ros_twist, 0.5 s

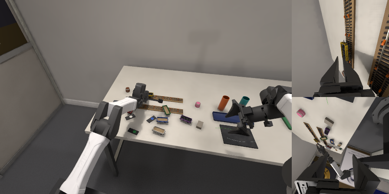R 535 -227 186, 8 74 -67, -96 -13 -26, 75. L 788 222 62, 88 17 -44, -45 -3 -89, 13. Camera 35 23 714, 72 20 -66, 27 -96 0

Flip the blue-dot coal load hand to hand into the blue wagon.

right_twist: {linear: {x: 0.000, y: 0.000, z: 0.000}, angular: {x: 0.00, y: 0.00, z: 0.00}}
right_gripper: {position: 0.075}
left_twist: {linear: {x: -0.005, y: -0.003, z: 0.025}, angular: {x: 0.00, y: -0.03, z: -0.01}}
left_gripper: {position: 0.013}
